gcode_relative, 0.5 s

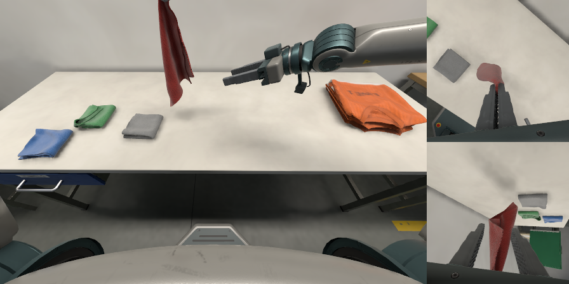R 594 -61 1045, 44 77 -46, -87 49 0, 52. L 671 127 1232, 21 0 -98, 70 -70 15, 3. Base. Head 0 52. Camera 130 -1 1288, 61 0 -79, 0 -100 0

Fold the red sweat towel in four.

T2 G91 G1 X0.0 Y0.0 Z0.0 A0.0 B0.0 C0.0 S0.0
